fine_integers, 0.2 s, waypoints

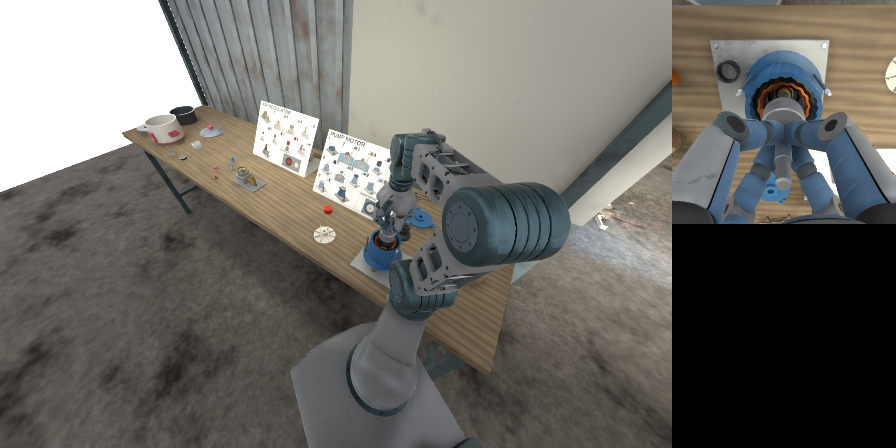R 378 -208 211, 2 -2 -100, 97 -26 2, 7, tips 0 -11 156, 11 0 157, 0 14 157, -15 0 157. Base. Camera 13 132 733, 62 -27 -74, -39 -92 0
37786,-20832,21091,24665,18998,-6,653,0,-1148,15630,1100,0,15660,0,1405,15705,-1493,0,15685,0,0,0

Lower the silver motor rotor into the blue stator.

37698,-20798,18883,24640,18994,22,0,-100,2053,13133,-3499,100,11060,-200,-3493,10907,3407,100,11084,3,0,4
